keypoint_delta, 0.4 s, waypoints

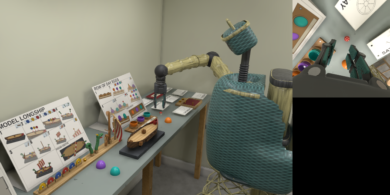R 105 672 1793, -1 100 0, 100 1 2, 42. Base. Camera 756, 1 33 94, 100 -2 0

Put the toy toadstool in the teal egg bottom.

R512511511501500500501500500 B500500499
